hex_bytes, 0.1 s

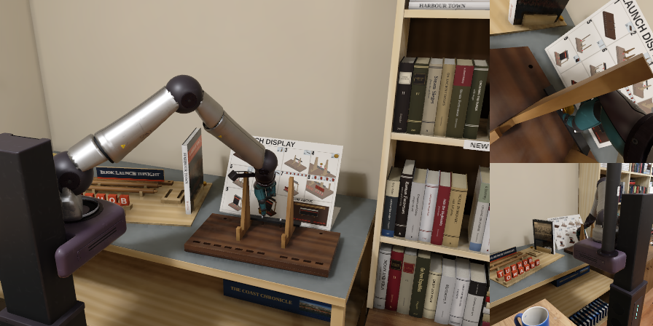R 54 715 1434, 12 99 -3, -10 4 99, 12, tips 15 28 124, 15 65 125, 7 45 62, -10 43 56, -22 41 51. Base. Camera 802, 0 36 93, 100 1 0

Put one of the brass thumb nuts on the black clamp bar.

8027FE819800800800FFF800800800800800800800800800800800800800800800800800800
